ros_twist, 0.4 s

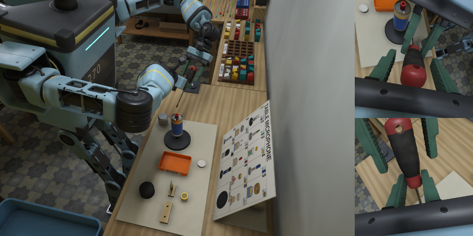R 401 158 234, 37 64 -67, 88 -48 3, 26. L 413 184 264, -29 -57 -77, -93 35 8, 62. Base. Camera 582 -687 889, -18 68 -71, 97 24 -2

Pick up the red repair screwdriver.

right_twist: {linear: {x: 0.000, y: 0.000, z: 0.000}, angular: {x: 0.00, y: 0.00, z: 0.00}}
right_gripper: {position: 0.000}
left_twist: {linear: {x: 0.000, y: 0.000, z: -0.001}, angular: {x: 0.00, y: 0.00, z: 0.00}}
left_gripper: {position: 0.000}
cmd_vel: {linear: {x: 0.000, y: 0.000}, angular: {z: 0.000}}
